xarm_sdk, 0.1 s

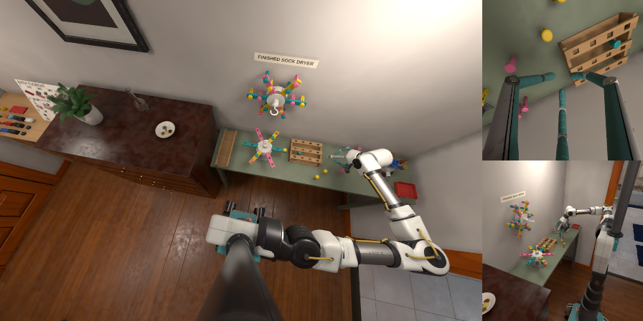R 549 -475 932, 37 18 -91, 70 58 40, 35, tips 0 -24 200, 21 12 199, -21 11 200. Base. Camera 61 0 1853, 35 8 -93, 21 -98 -1
arm.set_servo_cartesian([548.9, -475.4, 931.7, 156.0, 5.3, 127.4])
arm.set_gripper_position(171)
arm.move_thumb(0.0, -23.9, 199.8)
arm.move_index(20.8, 11.8, 199.3)
arm.move_middle(-21.2, 11.5, 199.8)
base.move(0.0, 0.0, 0.0)

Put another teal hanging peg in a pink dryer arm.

arm.set_servo_cartesian([540.0, -554.0, 915.6, 153.2, 3.0, 113.7])
arm.set_gripper_position(174)
arm.move_index(20.7, 11.7, 200.0)
arm.move_middle(-21.8, 11.6, 199.7)
base.move(-0.1, 0.1, 0.0)
